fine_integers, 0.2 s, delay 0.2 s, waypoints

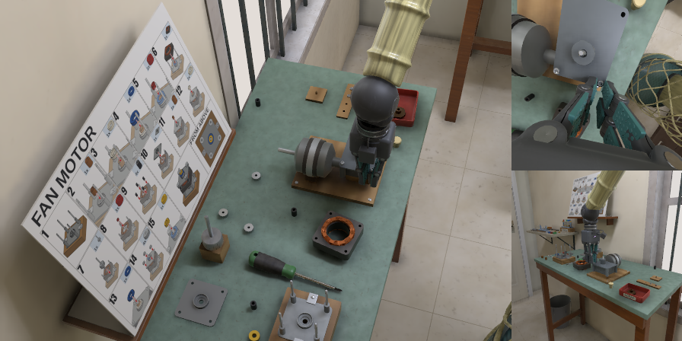R 615 -53 95, -1 0 -100, -100 -1 1, 12. Camera 446 786 1278, 27 -53 -80, -93 -34 -9
61527,-5294,9490,22312,-22045,-49,1190

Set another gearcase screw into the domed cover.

61941,-6164,12817,22268,-22163,-64,1790
